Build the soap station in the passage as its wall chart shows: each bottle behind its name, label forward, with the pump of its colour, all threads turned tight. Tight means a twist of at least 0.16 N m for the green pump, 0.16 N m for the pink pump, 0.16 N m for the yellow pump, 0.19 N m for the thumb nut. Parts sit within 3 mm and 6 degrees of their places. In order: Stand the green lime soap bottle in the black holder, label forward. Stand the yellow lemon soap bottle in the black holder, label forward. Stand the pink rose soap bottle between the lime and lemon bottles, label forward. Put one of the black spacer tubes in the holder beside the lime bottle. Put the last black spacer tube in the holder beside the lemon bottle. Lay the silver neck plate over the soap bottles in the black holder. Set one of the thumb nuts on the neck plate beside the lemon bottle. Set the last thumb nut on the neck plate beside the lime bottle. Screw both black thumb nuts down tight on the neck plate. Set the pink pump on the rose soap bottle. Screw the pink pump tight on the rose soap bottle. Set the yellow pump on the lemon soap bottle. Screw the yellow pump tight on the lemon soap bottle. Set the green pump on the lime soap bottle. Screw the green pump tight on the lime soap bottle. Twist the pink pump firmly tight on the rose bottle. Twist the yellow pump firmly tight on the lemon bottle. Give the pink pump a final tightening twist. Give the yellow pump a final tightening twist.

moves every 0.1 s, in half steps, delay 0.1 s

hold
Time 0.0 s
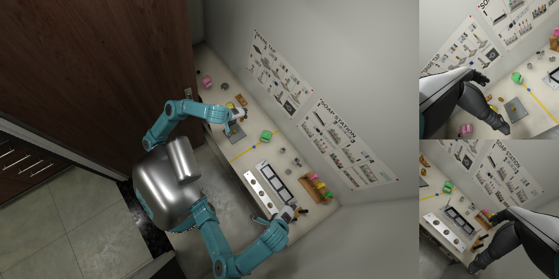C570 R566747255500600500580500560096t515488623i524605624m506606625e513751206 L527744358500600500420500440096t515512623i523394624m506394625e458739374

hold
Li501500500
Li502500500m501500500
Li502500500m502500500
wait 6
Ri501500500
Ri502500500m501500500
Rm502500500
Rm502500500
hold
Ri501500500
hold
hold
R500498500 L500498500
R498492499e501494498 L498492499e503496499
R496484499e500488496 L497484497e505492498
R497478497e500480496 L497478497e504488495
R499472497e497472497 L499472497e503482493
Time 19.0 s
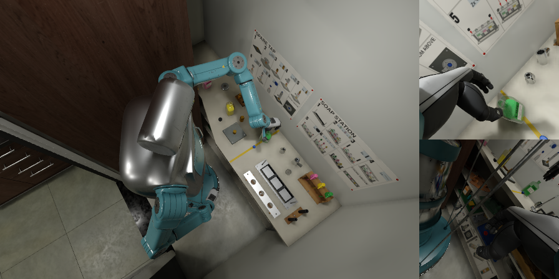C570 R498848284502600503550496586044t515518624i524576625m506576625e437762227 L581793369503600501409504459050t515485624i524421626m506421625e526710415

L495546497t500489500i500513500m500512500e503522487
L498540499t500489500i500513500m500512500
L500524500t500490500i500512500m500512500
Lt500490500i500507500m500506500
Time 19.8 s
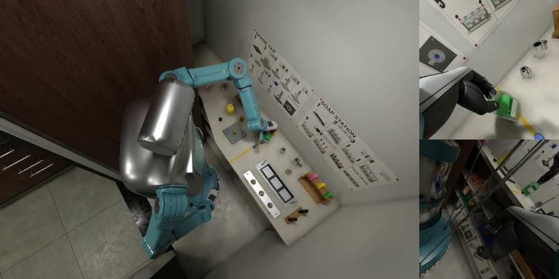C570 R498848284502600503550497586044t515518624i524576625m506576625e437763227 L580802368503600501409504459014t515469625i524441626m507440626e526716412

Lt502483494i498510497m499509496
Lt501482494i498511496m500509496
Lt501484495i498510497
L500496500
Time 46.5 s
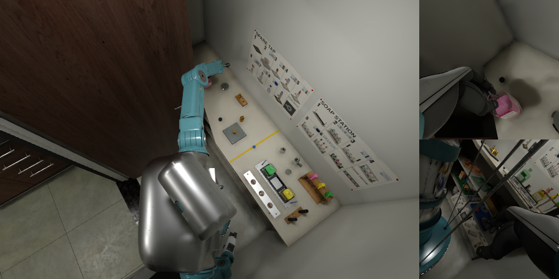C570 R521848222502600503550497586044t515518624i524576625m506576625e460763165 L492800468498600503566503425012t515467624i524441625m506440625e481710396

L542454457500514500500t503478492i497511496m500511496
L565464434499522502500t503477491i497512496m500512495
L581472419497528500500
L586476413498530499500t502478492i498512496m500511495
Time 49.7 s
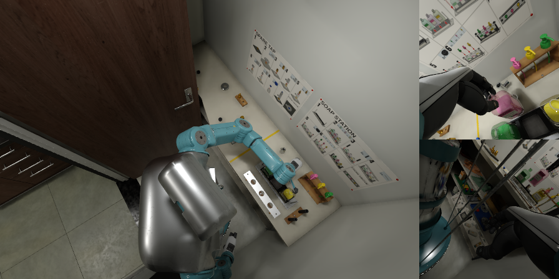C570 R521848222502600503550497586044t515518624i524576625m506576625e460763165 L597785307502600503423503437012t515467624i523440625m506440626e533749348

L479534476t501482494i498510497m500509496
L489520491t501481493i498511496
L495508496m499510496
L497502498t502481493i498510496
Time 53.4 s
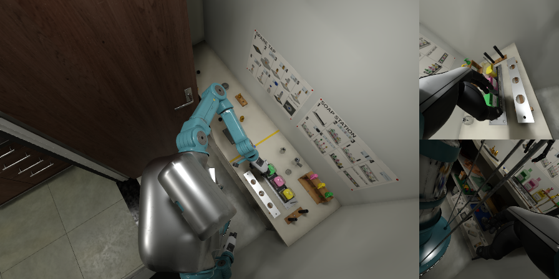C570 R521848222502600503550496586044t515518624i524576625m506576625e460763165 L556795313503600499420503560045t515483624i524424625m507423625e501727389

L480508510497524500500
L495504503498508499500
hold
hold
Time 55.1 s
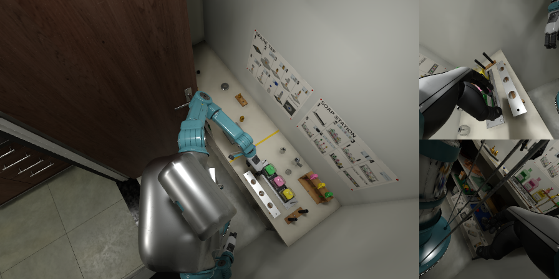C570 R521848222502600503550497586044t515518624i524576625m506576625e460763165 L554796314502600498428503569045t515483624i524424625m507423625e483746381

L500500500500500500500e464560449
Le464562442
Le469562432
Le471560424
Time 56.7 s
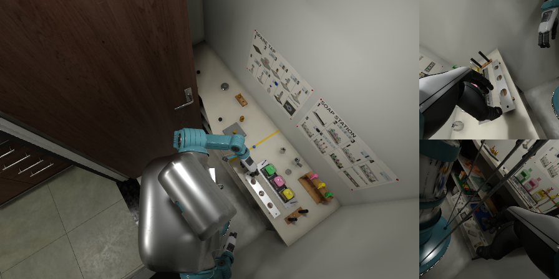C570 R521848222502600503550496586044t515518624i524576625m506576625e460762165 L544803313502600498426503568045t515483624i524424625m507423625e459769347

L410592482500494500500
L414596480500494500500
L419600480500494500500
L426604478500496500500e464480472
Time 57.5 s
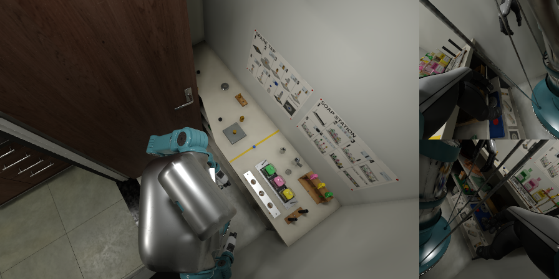C570 R521848222502600503550496586044t515518624i524576625m506576625e460763165 L511843305503600497421504562045t515483624i524424625m507423625e433759335

hold
hold
hold
hold
hold
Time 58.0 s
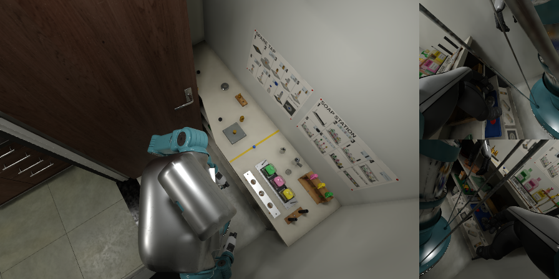C570 R521848222502600503550497586044t515518624i524576625m506576625e460763165 L510848305503600497421504562045t515483624i524424625m507423625e435759336

B500504505
B499509515
B498515526
L499502502 B497521536
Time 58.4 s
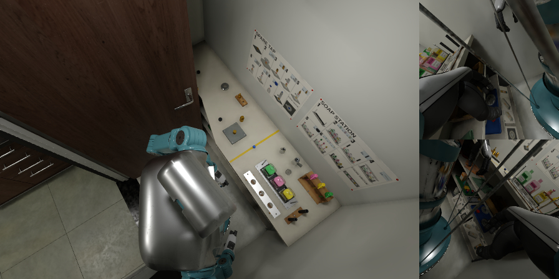C570 R522848226502600503548496588044t515518624i524576625m506576625e461763166 L508848308503600498419504559045t515483624i524424625m507423625e433759337

B496527545
B496532553
B495536561
B494539567
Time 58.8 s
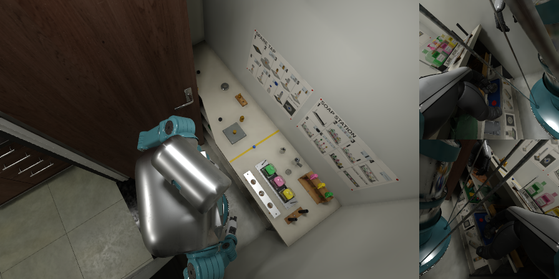C570 R524848249501600503532497595044t515518624i524576625m506576625e475763181 L496848328503600498410504544045t515483624i524424625m507423625e416759343

B493542571
B493544574
B493545577
B492545578
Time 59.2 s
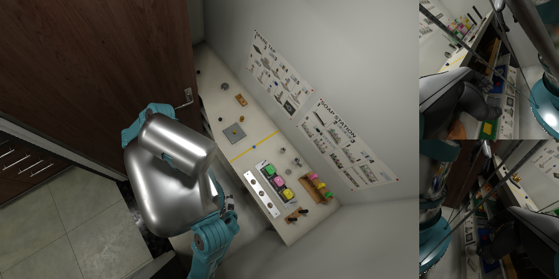C570 R521848275501600503512497599044t515518624i524576625m506576625e485763196 L478848347503600499403504526045t515483624i524424625m507423625e400759346

B492545576
B493543573
B494541570
B494538565
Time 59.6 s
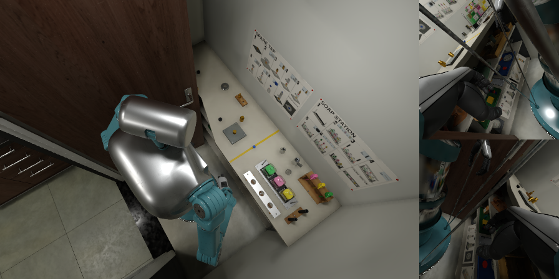C570 R511848304500600503489497599044t515518624i524576625m506576625e495763219 L453848365504600499400504503045t515483624i524424625m507423625e376759345

B495534558
B496529550
B497524541
B498519532
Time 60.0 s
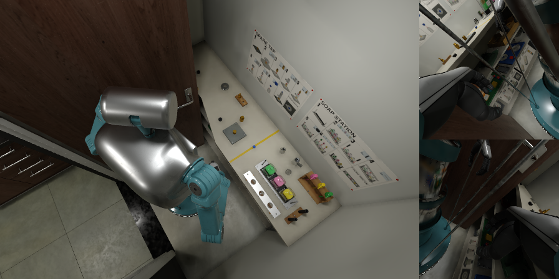C570 R499848324499600503472497596044t515518624i524576625m506576625e499763239 L432848373504600500401504485045t515483624i524424625m507423625e359759341

B498513522
B499506511
hold
hold
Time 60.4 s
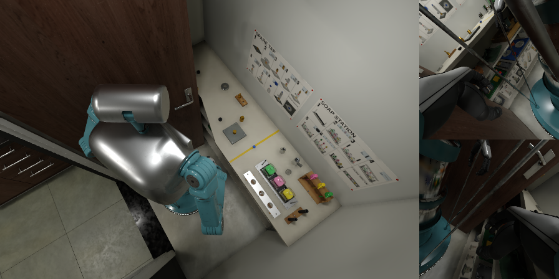C570 R495848330499600503467497594044t515518624i524576625m506576625e499763246 L424848375504600500402504480045t515483624i524424625m507423625e352759338

hold
hold
hold
hold
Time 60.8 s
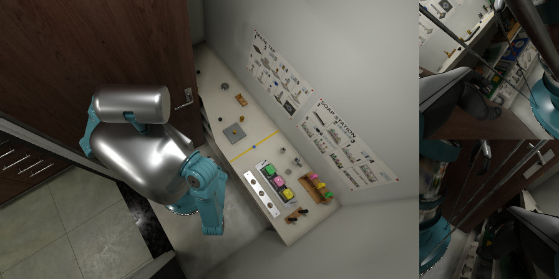C570 R495848330499600503467497594044t515518624i524576625m506576625e499763246 L425848375504600500402504480045t515483624i524424625m507423625e353759338

hold
R506474496500506500500t500498500i500502500m500502500
R516448489500514500500
R537430473500532500500
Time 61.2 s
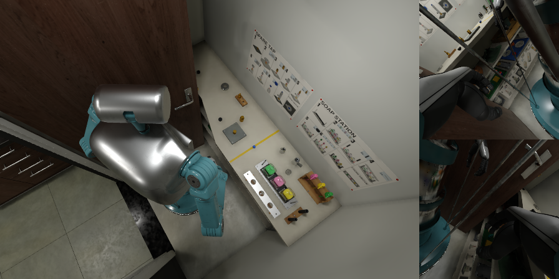C570 R496844329499600503470496595045t515517624i524577625m506577625e498762245 L425848375504600500402504480045t515483624i524424625m507423625e353759338

R560422458498550502500
R578424445498562502500e424454451
R588434439498568500500e413458463
R592442434498570498500e415466479
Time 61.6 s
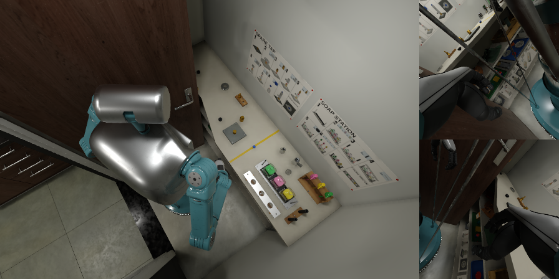C570 R510828320499600503507497600047t515516624i524578625m506578625e488753235 L425848375504600500402504480045t515483624i524424625m507423625e352759338

R596448432500570500500e424478495
R597454430500568500500e434490506
R597458428498566498500
R599462426498562498500
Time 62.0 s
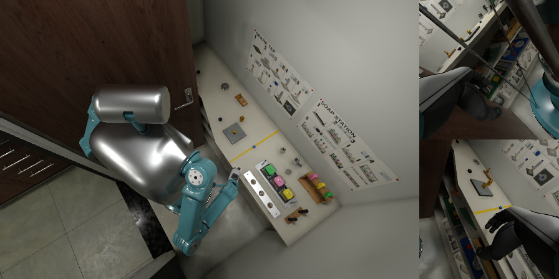C570 R530817305500600503554498584047t515516624i524578625m506578625e473748232 L425848375504600500402504480045t515483624i524424625m507423625e352759338

R599464428500558500500
R599466428500554500500
R601468428498550498500
R601470428498546498500
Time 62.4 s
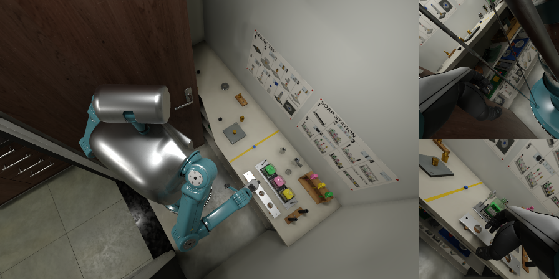C570 R554808287501600502586498552047t515516624i524578625m506578625e472752236 L425848375504600500402504480045t515483624i524424625m507423625e353759338

R601472426500542498500
R603474426500538498500
R601476426500536498500
R601478426498532498500
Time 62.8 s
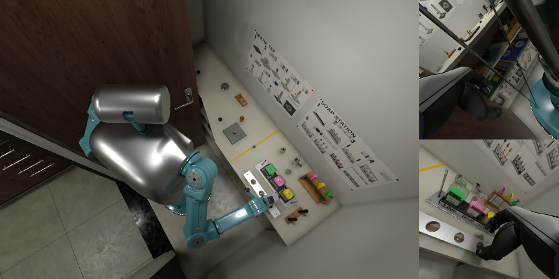C570 R572803273502600502596498528047t515516624i524578625m506578625e480755237 L425848375504600500402504480045t515483624i524424625m507423625e352759338

R601480426498526498500
R601482426500522498500
R595488428500518498500
R574494445498512498500
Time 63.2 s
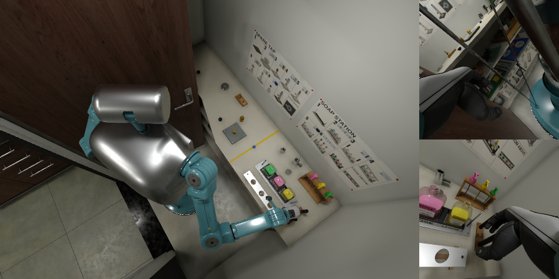C570 R594799257503600501600497509047t515516624i524578625m506578625e496755237 L425848375504600500402504480045t515483624i524424625m507423625e352759338

R549502464498506498500
R527504481
R512502490500502500500
hold
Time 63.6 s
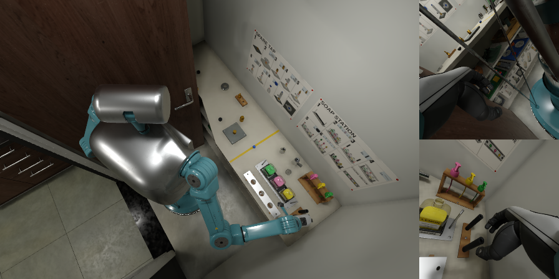C570 R603799250503600501600497505047t515516624i524578625m506578625e506753237 L425848375504600500402504480045t515483624i524424625m507423625e352759338

R502500500
hold
hold
hold
R498522502t500506500i500495500m500495500
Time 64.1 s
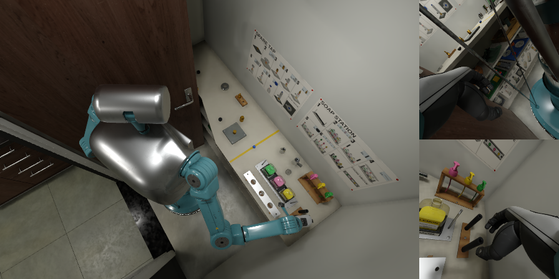C570 R604799250503600501600497505047t515516624i524578625m506578625e507753237 L425848375504600500402504480045t515483624i524424625m507423625e353759338

R496542504
R498550502i500495500m500495500
R500544500t500504500i500495500m500495500
R500528500t500504500i500495500m500495500
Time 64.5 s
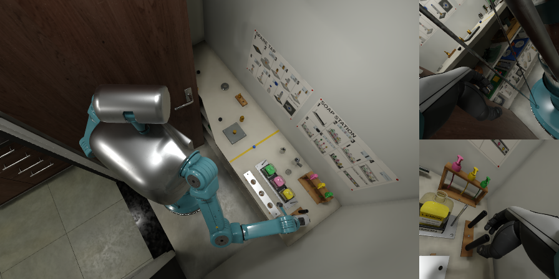C570 R603807250503600501600497505037t515521624i524573625m506573625e506755239 L425848375504600500402504480045t515483624i524424625m507423625e353759338

Rt500504500i500495500m500495500
Rt500504500i500495500m500495500
Rt500505500i500495500m500495500
Rt500505500i500495500m500495500
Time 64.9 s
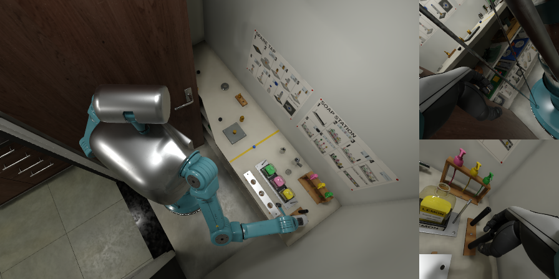C570 R603810250503600501600497505027t515525625i524567625m506567625e506756240 L425848375504600500402504480045t515483624i524424625m507423625e353759338

Rt500505500i500495500m500495500
Rt500505500i500495500m500495500
Rt500505500i500494500m500495500
Rt500505500i500495500m500495500
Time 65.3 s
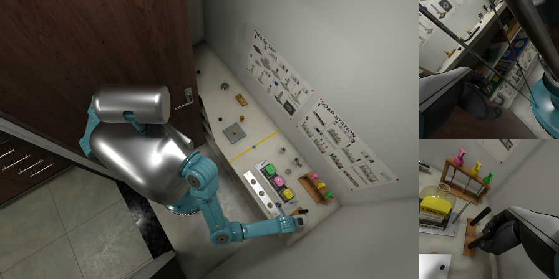C570 R603810250503600501600497505014t515532625i524560626m506560626e506756240 L425848375504600500402504480045t515483624i524424625m507423625e353759338

R500496500t500505499i500497499m500498499
R500480500t501517494i498493497m500493496
R500460500t502526489i498489495m499489494
R500448502t502523491
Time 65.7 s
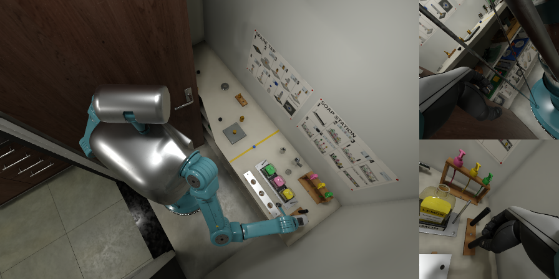C570 R603807250503600501600497505008t516535624i524558625m506558625e506755239 L425848375504600500402504480045t515483624i524424625m507423625e353759338

R496446506i498488495m500488494
R487452525
R474460547500496500500i497488496
R461460572500492500500i497489496m499488495
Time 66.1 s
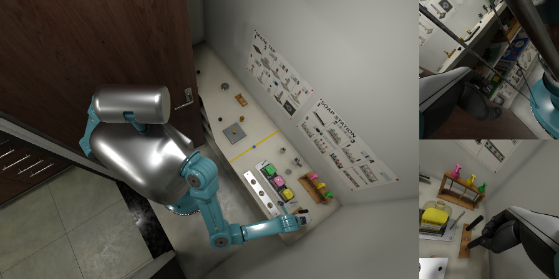C570 R602797252503600501600497505007t516536624i525557625m507558625e506753237 L425848375504600500402504480045t515483624i524424625m507423625e353759338

R453460588500488500500t501520492m499489495
R454462598500484502500
R456464600502480502500t501518493i497490496
R458466602502476500500m499490495
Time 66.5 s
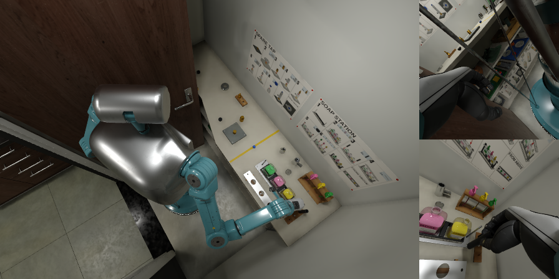C570 R592788273503600501599497515007t516536624i524558625m506558625e503755238 L425848375504600500402504480045t515483624i524424625m507423625e353759338

R458468604500472500500
R460470604500468502500
R462474606500466502500
R464478607502464500500
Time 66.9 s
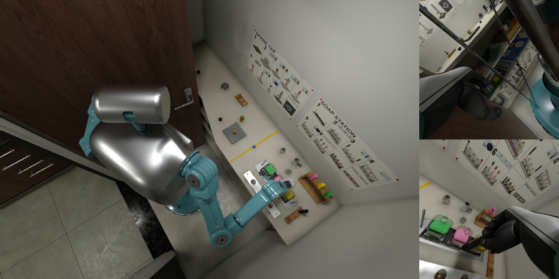C570 R584782292503600501595497533007t516535624i523558625m506558625e506755239 L425848375504600500402504480045t515483624i524424625m507423625e353759338

R464480605502462500500
R464484603500460500500
R468490597500462500500
R477498573502472500500
